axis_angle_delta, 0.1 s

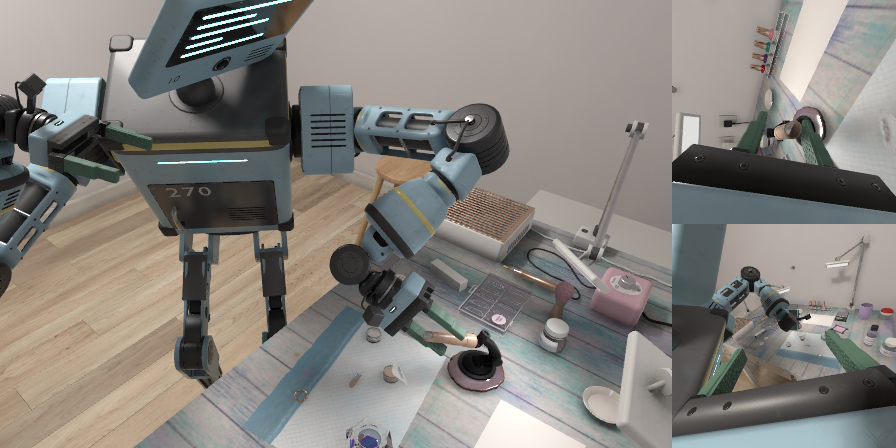R 342 -80 378, 18 95 -26, 98 -18 4, 110. L 506 421 103, 47 76 -46, -23 -40 -89, 46. Camera 1051 170 719, -82 9 -56, 10 100 1

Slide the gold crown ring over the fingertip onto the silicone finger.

right position: 0.0 0.0 0.0
left position: -1.7 -1.0 1.0; rotation: 0.61 -0.60 0.52 0.1; gripper: 4.9
